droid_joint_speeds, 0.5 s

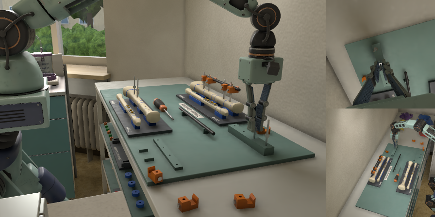R joints 7 57 -23 66 22 61 61, 629 -210 77, 1 0 -100, -100 3 -1, 11. Torso joints 348. Base. Camera 131 -843 357, 32 90 -29, 94 -34 0

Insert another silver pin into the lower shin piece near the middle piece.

[-0.01, -0.07, -0.01, -0.02, -0.02, 0.08, 0.01, 0.96, 0.000, 0.000, 0.000, 0.000]
